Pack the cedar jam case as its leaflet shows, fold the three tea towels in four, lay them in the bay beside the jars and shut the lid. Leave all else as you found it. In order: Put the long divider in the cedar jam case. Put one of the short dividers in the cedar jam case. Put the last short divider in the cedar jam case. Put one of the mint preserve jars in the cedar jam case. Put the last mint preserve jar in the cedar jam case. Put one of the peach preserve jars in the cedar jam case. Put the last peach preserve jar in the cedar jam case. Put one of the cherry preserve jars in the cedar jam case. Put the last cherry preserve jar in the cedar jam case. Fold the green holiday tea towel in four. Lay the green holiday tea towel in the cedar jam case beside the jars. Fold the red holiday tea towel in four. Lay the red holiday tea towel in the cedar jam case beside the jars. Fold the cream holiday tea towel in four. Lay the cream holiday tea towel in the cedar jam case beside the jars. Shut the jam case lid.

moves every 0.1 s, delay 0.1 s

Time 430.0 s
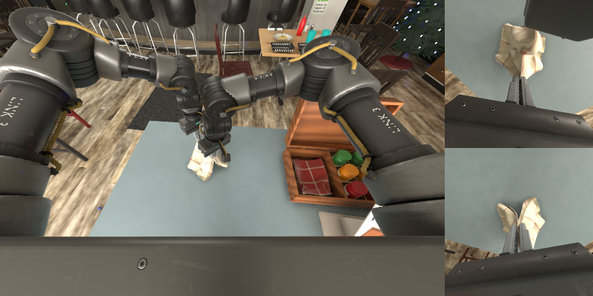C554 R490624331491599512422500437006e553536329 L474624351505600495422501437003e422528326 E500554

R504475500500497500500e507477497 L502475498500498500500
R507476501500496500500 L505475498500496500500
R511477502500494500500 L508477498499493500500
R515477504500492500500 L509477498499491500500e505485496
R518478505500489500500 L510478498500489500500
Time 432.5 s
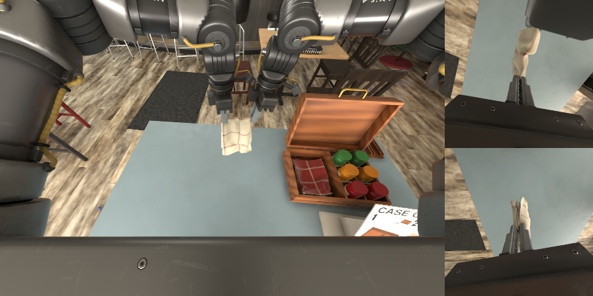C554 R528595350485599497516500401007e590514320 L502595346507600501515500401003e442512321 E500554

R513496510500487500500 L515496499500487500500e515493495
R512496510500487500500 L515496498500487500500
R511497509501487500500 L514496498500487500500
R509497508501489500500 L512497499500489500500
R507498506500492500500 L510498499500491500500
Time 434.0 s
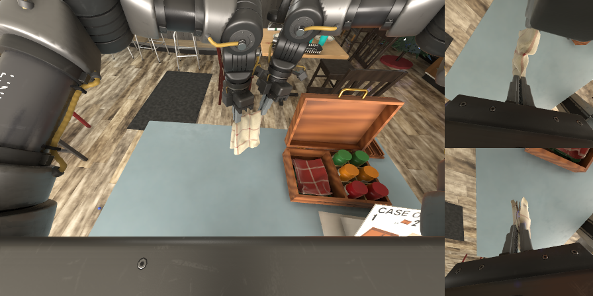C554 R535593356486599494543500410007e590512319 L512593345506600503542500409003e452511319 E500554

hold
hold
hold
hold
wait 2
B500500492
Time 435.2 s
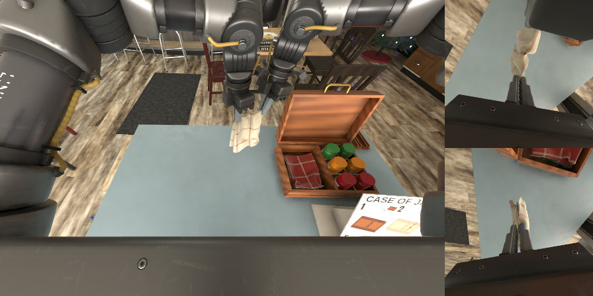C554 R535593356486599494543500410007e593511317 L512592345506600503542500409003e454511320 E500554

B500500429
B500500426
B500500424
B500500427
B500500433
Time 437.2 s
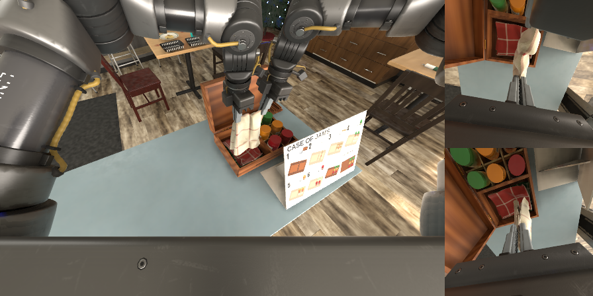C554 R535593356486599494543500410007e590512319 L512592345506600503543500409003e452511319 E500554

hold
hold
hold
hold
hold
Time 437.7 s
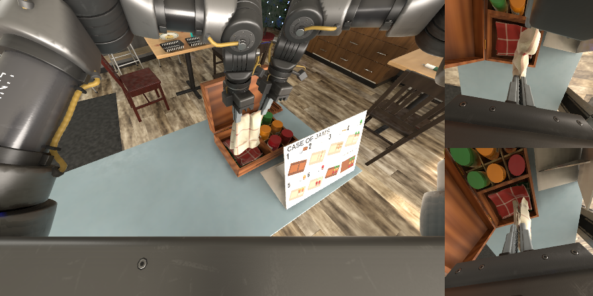C554 R535593356486599494543500410007e590512319 L512592345506600503543500409003e452511319 E500554

hold
hold
hold
hold
hold
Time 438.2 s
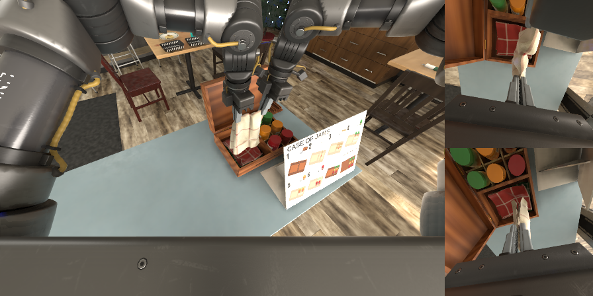C554 R535593356486599494543500410007e590512319 L512592345506600503543500409003e452511319 E500554

hold
hold
hold
R499501502 L499501502
R499503505501500500500 L499503505501500501500
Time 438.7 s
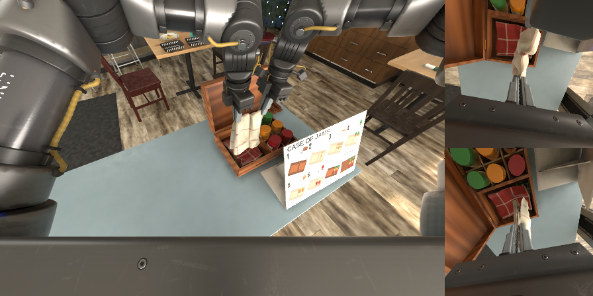C554 R535593356486599494543500410007e590512319 L512592346506600503542500409003e452511319 E500554

R498507511503500501500 L498507511503500501500
R497509515504500501500 L498510515504500501500
R496512520504500502500 L497513519504499502500
R495514522505499502500 L496514522505499502500
R495514523506499502500 L495514523506499503500
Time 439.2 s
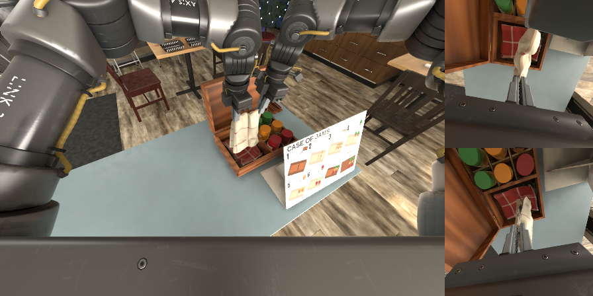C554 R534597363484599498543506410007e588516322 L510597353503600508543506410003e454514320 E500554

R494513523506500502500 L495513522506500503500
R493512521506500503500 L494512520506500503500
R493512519506499503500 L493511518507499502500
R492510518507499503500 L492511517507499502500
R491510517507500503500 L491510517507499503500
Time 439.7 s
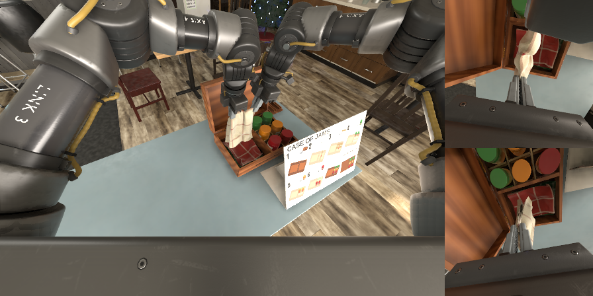C554 R530604375479597509544518412007e586522324 L507604364498598520544518412003e457519321 E500554

R491508516507500503500 L491509516506500503500
R492507516506500503500 L493507515506500503500
R493505515505500503500 L493505514505500503500
R493503514505500502500 L493503514505500502500
R493502513504500502500 L493501513504500501500
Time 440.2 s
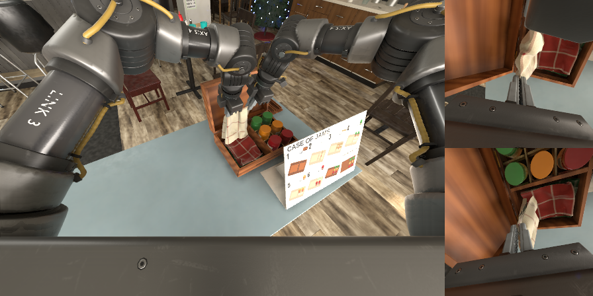C554 R526608382475595518543527414007e585526326 L503608371493596528543528414003e458521322 E500554

R492501512504500502500 L493501512504500501500e501498499
R493500512503500502500 L493500512503500502500e503499499
R494500511503500501500 L493500512503500502500e502501500
R495500511503500501500 L494500511503500501500
R494501509503500501500 L494501509503500501500
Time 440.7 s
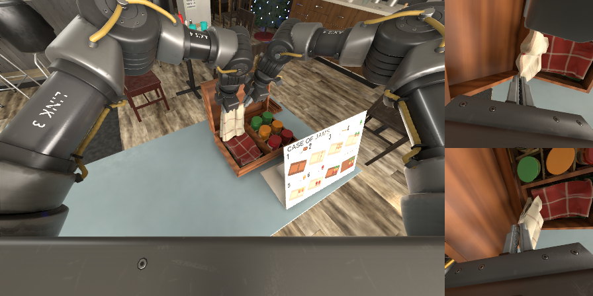C554 R523608389472593523542533416007e582529327 L500608378491594534542534416003e458522322 E500554

R496500507 L496500507
R497500504 L498500504
R499500502501500501500 L499500501501500500500
hold
L500499500
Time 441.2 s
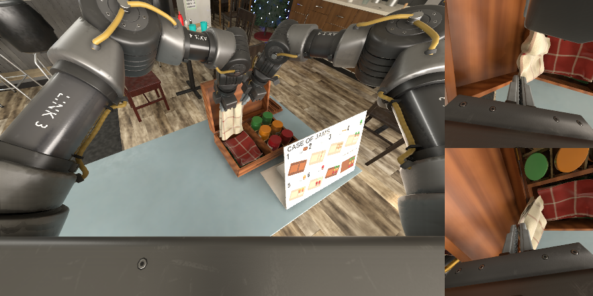C554 R521608391471592525542536417007e581530327 L498608380490593536542537417003e458522322 E500554

hold
hold
hold
hold
hold
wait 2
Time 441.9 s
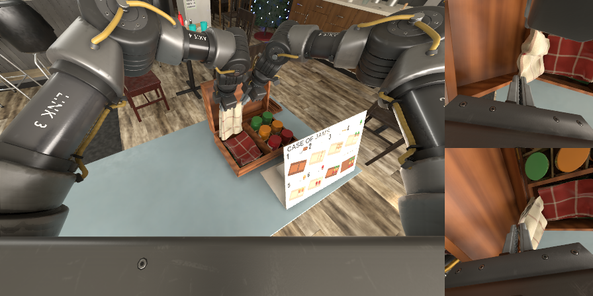C554 R521608391471592526541536417007e581530327 L498608380490593536542537417003e458522322 E500554

hold
R500501499 L500502499
R501504498 L501504498
R502507497 L501507497
R502510496 L502510496
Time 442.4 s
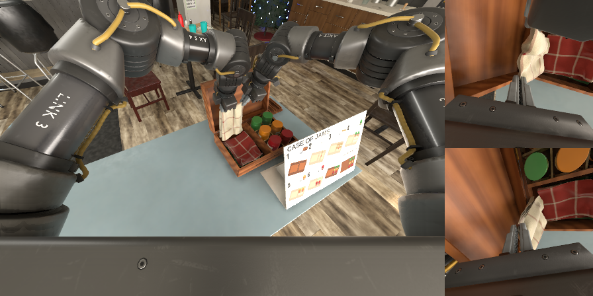C554 R522610391471592526541536417007e582530327 L498610379490593536542537417003e458523322 E500554

R503511494e504503500 L503511494
R504510491 L505510492
R506508488500500499500 L507508488499500500500
R508507486499499499500 L508507485
R509506485 L509507484
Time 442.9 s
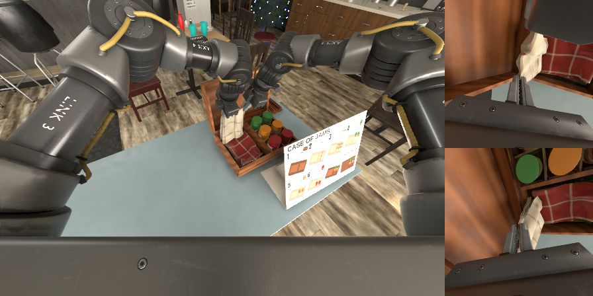C554 R525615385471593525542535417007e586531327 L502615374490593535542536417003e459525323 E500554

R509506484 L508506484500499500500
R509506484499500500500 L509506484499499500500
R508507484 L509506484
R508507484 L509507484499500499500
R508508484499499499500 L508508484499500499500e505501499
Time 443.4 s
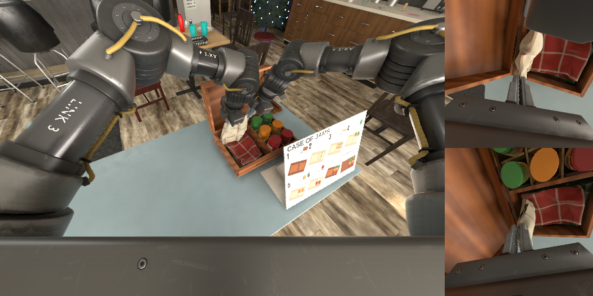C554 R529618378471593524542535416007e594533325 L506618367490593534543535417003e462527322 E500554

R508508486498499499500 L507509485498499499500
R507510486 L507509485
R507510485498500499500 L508510485498500499500
R508510485498500499500 L508510485498500499500
R508509486498499499500 L508510486498500499500
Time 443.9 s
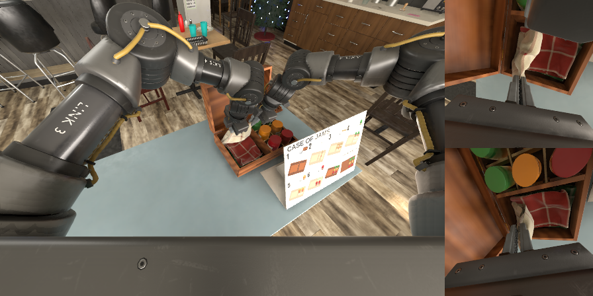C554 R533623371473594521544532416007e599535323 L510623359492595531544532416003e464529322 E500554

R507510486498499499500 L507510486498500499500
R506510487497500499500e503502499 L507510487497499499500
R506511488497500499500e503502499 L506510488497499499500
R506511490497499499500e503502499 L505511489498499499500
R505510490498499499500 L505510489498500499500
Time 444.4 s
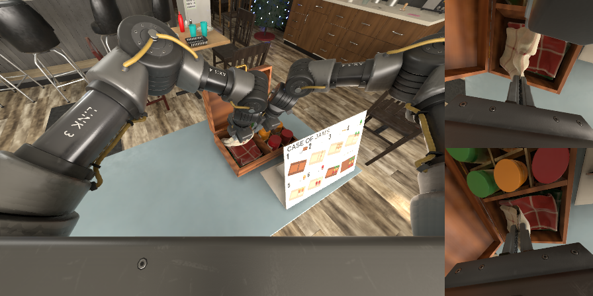C554 R536628364474595517545527415007e601536322 L513628353493596528545528415003e466533322 E500554

R504508492498499499500 L504508492498500499500
R502505495 L503505495
R501502498499500499500 L501502498499500499500
hold
hold
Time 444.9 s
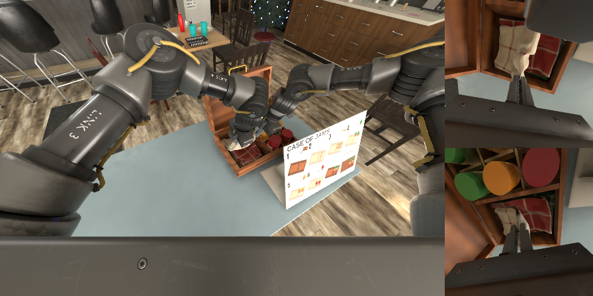C554 R537631362476596514546525415007e601537323 L515631351494597525546525415003e466535323 E500554

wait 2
R500500500
L500501499
R500502498 L501502498
R502504496499500499500 L502504496499500499500
R504508494497500499500 L503507494498499499500
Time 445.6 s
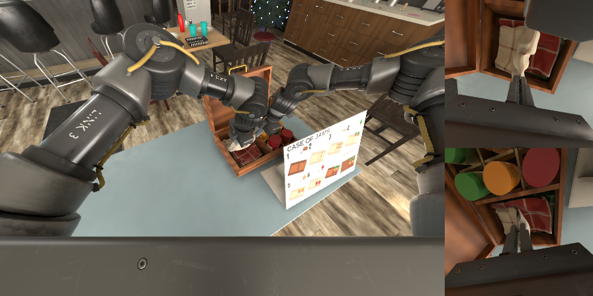C554 R537631362476596514546524415007e602537323 L515631350494597525546525415003e466535323 E500554

R505510493496500498500 L505511492496499498500
R505512491496500498500 L506513491496500498500
R505513490496499498500 L506513490496500498500
R506514490496499498500 L506513489496500498500
R506513490496500498500 L506513489496500497500
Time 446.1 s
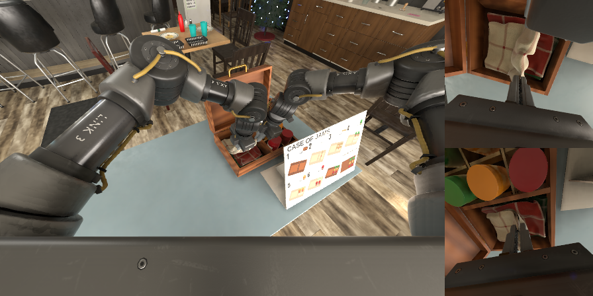C554 R540638357479598507548516414007e601541323 L518638345498598518547517413003e467541323 E500554

R506513491496500498500 L505513491496499497500e502508500
R505513492496500498500 L504513492496499498500e501507500
R504514493497499498500 L504513493496500498500
R503514494497499498500 L504514493497500498500
R503514494497499498500 L503514494497500499500
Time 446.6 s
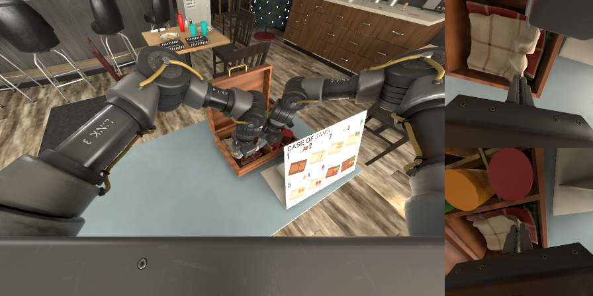C554 R543643354482598501548510413007e600544324 L520643341501599512548510413003e467545324 E500554

R503514494497500499500 L503514494497500499500
R503513495498500499500 L503513495497499498500
R503511496498500499500 L503512495
R501508496 L502509497499500499500
R501506497499500499500 L501505497
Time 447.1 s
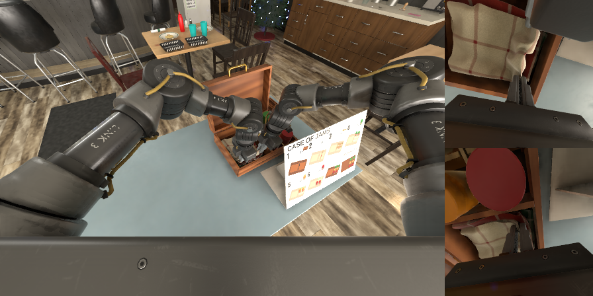C554 R544650351484599497549505413007e599548325 L522650339503600508549505413003e467551323 E500554

L500502499
hold
hold
R499499500500500500497
hold
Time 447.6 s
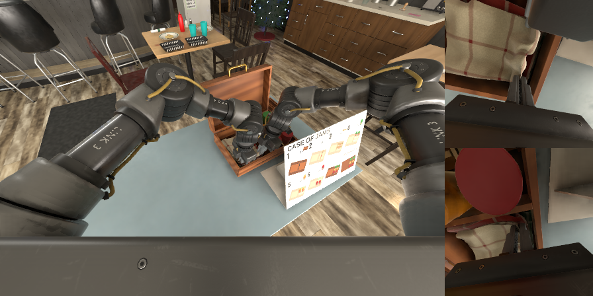C554 R544651351485599496549504413007e598549325 L522651339504600508549505413003e467551323 E500554

R500500500500500500503 L500500500500500500506
hold
R500501501
L499500501
hold
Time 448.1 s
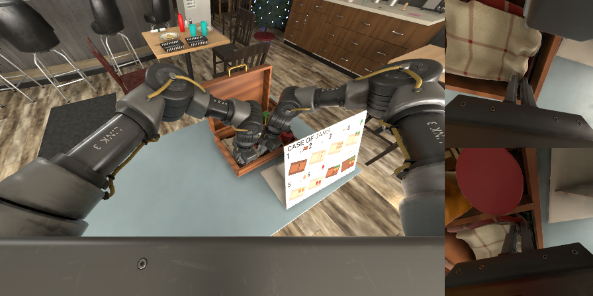C554 R544651351485599496549504413010e598549325 L522651339504600508549505413008e467551324 E500554

hold
L500500499
hold
hold
L500500500
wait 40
R500500500500500500506 L500500500500500500507
Re498496501
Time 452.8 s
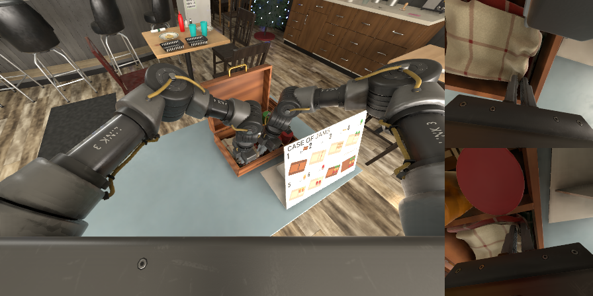C554 R544651351485599496549504413010e598549325 L522651339504600508549505413008e467551324 E500554

R499500500
hold
R500501499500500500503 L499501500500500500503
hold
R500500500
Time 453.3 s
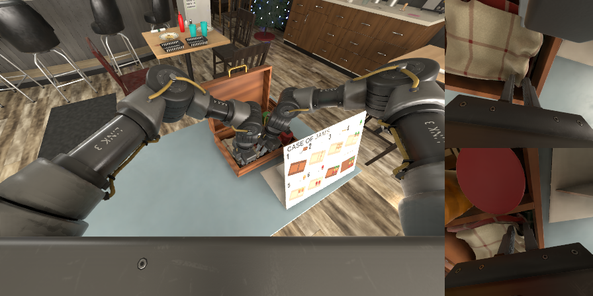C554 R544652351485599496549504413019e597549325 L522652339504600508549505413018e467552323 E500554

L500499500
R500498500
R500496500 L500496500
R500493500 L500493500
R500490500 L500489500
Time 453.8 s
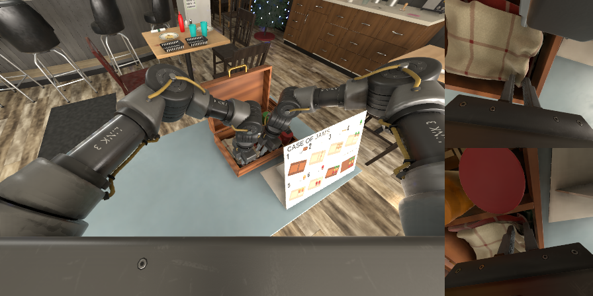C554 R544651351485599496549504413019e598548325 L522651339504600508549505413018e467551324 E500554

R500488500500500500503 L500488500500500500503
R499487500 L500487500
R499486500500500500506 L500486500500500500506
R499481501 L499481501
R499474502500500500504 L499474502500500500504
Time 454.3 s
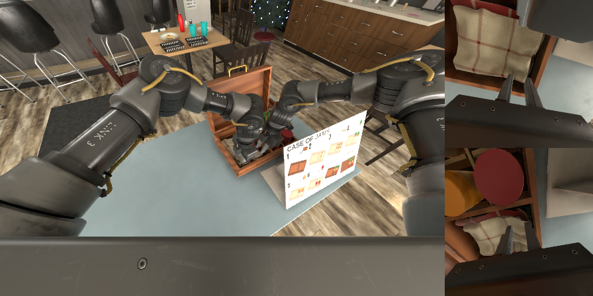C554 R544644351485599496549504413025e599543324 L522643339503600508549505413024e466546324 E500554

R499469503 L499470502
R499468502500500500504 L498468503499499500504e496475499
R498467503 L498467503
R498466503 L498466503500500500500
R498471503 L499471502
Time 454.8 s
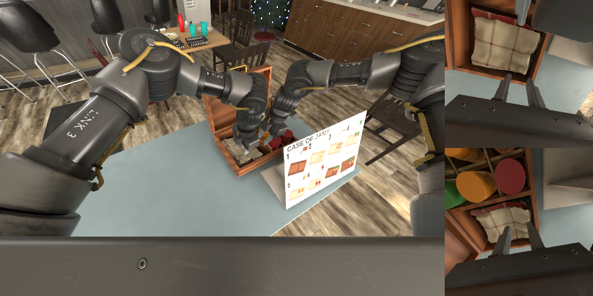C554 R543627353485599497549505413033e600533322 L521627341504600507549504413032e463534324 E500554

R498478502e498483497 L499479502
R499488501 L500487501
R500495500499500500503 L499495501500500500503
hold
hold
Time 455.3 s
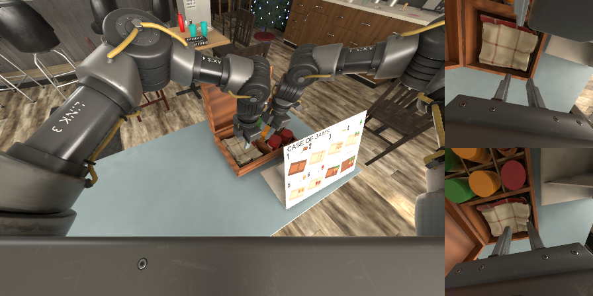C554 R543621353485599496549504413035e599528322 L521621341504600507549505413033e462530323 E500554

hold
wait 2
R500496501501499500500 L496499498
R500492503502498500509 L490498497499500501509
R501484505503496499500 L480496495
R502477507503495499518 L472495492498500501519
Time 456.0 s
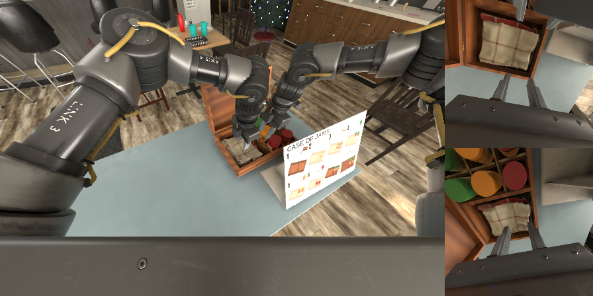C554 R543618354485599498551506414036e599526321 L516620340503600507549504413036e458529324 E500554

R502471509504494499500 L464494490
R502468511505493499512 L458494489498500501511e461490505
R501469512506491500500 L455496488498500501500e460490503
R500472512507489500507 L455498488498500501505
R499477513508487500500 L455501488498500501500
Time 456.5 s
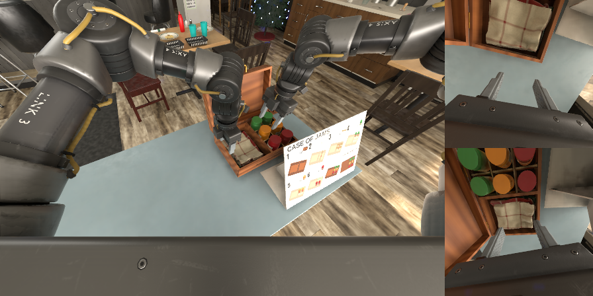C554 R544604359486599504561512422068e600516318 L498618335502600504549503413067e439525326 E500554

R497480514508486500506 L455502489498500501504
R496483515508485500500 L454504490498500501500
R495484515509484500506 L455505490498500501505
R495484515510484500500 L455506490
R495484515510485500507e499489495 L456505489499500501503e461500493
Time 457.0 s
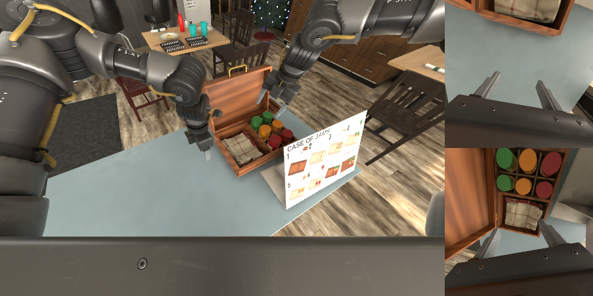C554 R542595367483597514579522444081e599511316 L476620329501600502549501413076e417527325 E500554

R495484515510485499500 L461504491499500501500e465499492
R495484514510484499506 L467503492e471500492
R495484514510484498500 L476503494
R495484515510485498506 L485502496
R495484515510485498500 L494501498
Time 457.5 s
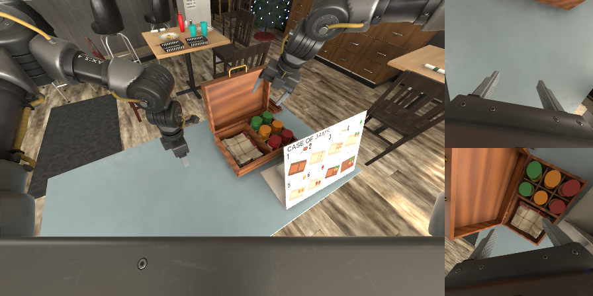C554 R540587374479594526592528472099e598506314 L459622325500600501549501413079e403527321 E500554

R496484515511485498506
R496484515511485497500 L500500500
R495485516511486497504
R492487519511486496500
R489490522510487496500
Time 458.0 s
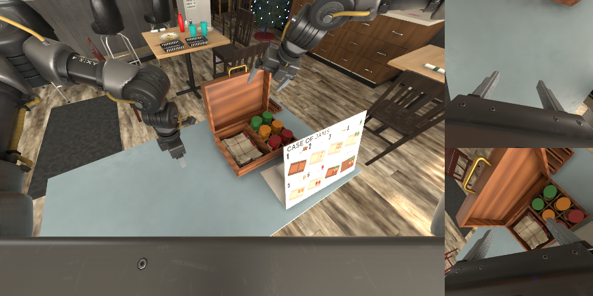C554 R537579382475589537597526502110e596504313 L457622325500600501549501413079e403527321 E500554

R487493526510487496500
R484496529511487496500
R483499532511488496500
R482500533511489496500
R482499533511489496500
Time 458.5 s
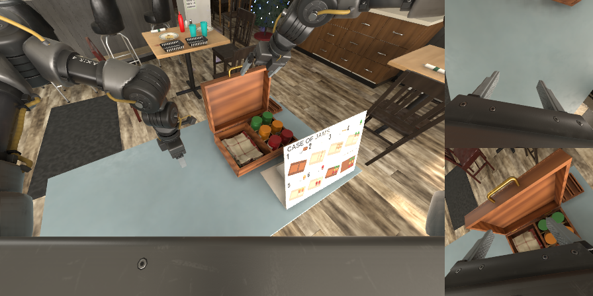C554 R528576398472583548594515530110e587506317 L458622325500600501549501413079e403527321 E500554

R483499533511489495500e475507510
R484499530510490495500
R486499525509491496500
R490500517506494497500e490512507
R494500511504496498500e495512506
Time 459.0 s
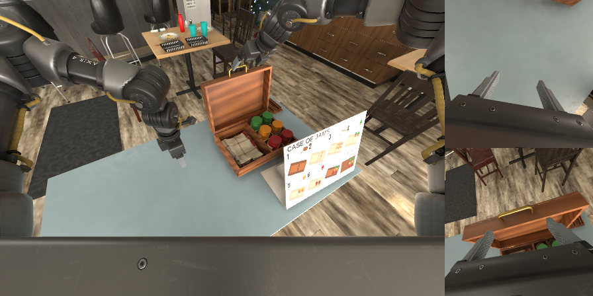C554 R521576411469578555589502546110e577511322 L458622325500600501549501413079e403527321 E500554

R498500506e498507503
hold
hold
hold
hold
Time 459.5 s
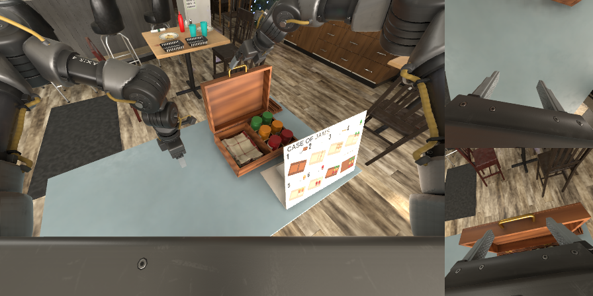C554 R520576414469577556588500548110e576513323 L458622325500600501549501413079e403527321 E500554

R499502500
R498503501
R495506502
R494508503500499500500
R493511504
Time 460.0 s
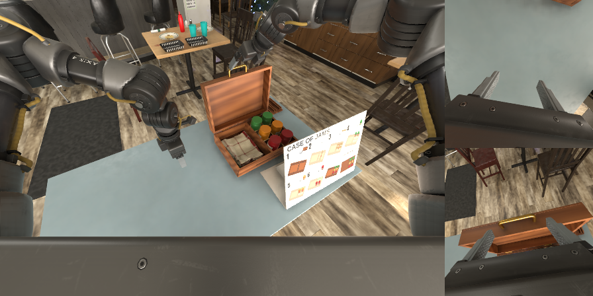C554 R519578414469577556588500548110e575514324 L458622325500600501549501413079e403527321 E500554

R494510506
R495510507
R496510507
R496510507
R496509506
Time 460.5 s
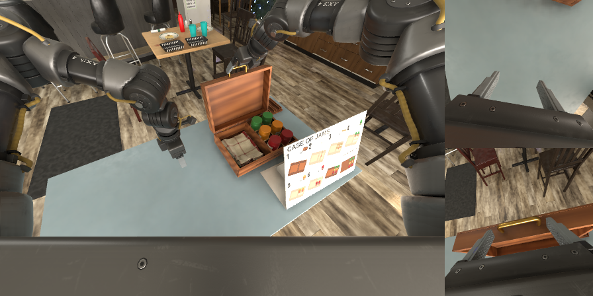C554 R516583417468577556587500549110e570519326 L458622325500600501549501413079e403527321 E500554

R496509506
R496508506
R497507504
R499504503
hold
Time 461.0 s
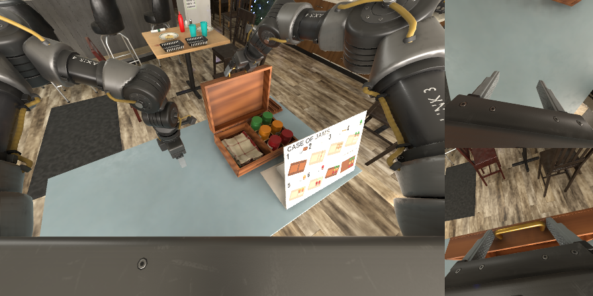C554 R514587420468577556587500549110e567523327 L458622325500600501549500413079e403527321 E500554

hold
hold
hold
R499500500501500500493
hold
hold
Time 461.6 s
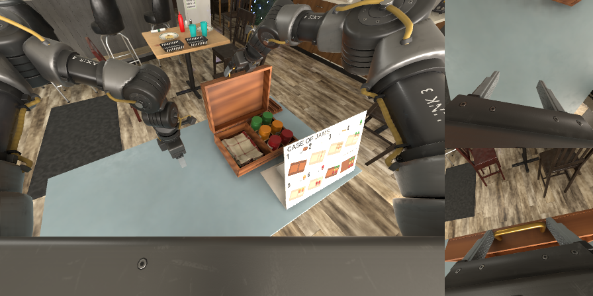C554 R514587421468576556587500549103e567523327 L458622325500600501549500413079e403527321 E500554

R501499500500500500493
hold
R500499499499499500493
hold
hold
